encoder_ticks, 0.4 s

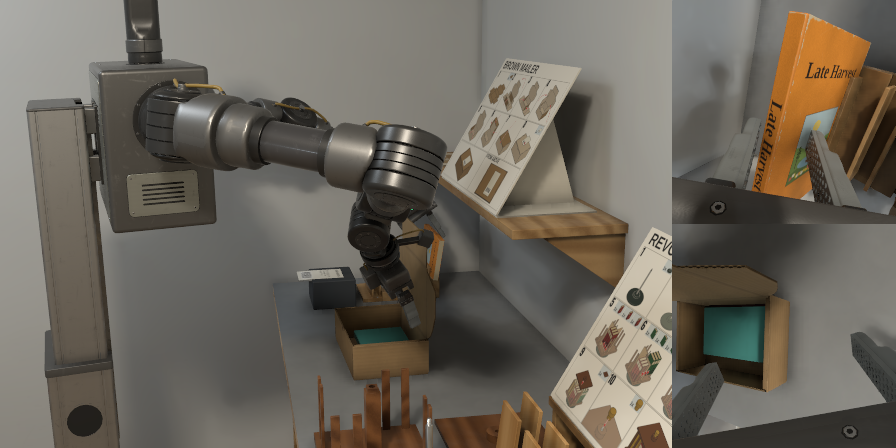R joints 83 49 -112 128 -36 -35 -32, 463 -188 196, 41 38 -83, 10 -92 -38, 110. L joints 79 22 -126 29 -23 19 -159, 796 388 143, 53 -11 -84, -82 17 -54, 40. Torso joints 851. Base. Camera -111 -1597 711, 30 93 -23, 95 -31 -3
2990,2610,774,3506,1643,1651,1688,110,2945,2298,614,2380,1784,2267,243,40,851,0,0,2048

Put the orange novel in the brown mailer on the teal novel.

2990,2609,774,3502,1643,1654,1687,110,2938,2288,609,2355,1786,2283,244,8,851,0,0,2048
